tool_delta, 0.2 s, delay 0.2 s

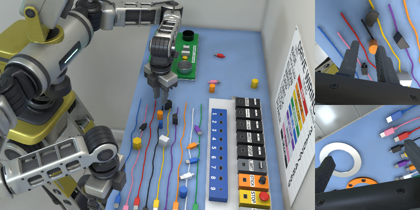R -120 818 522, 0 100 0, 36 0 93, 110. L 9 874 954, 0 100 1, 67 1 -74, 27. Base. Camera 1800, 0 69 72, 100 0 0

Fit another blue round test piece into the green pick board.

R500500500500500500500 L455551517499499524500 B500500500
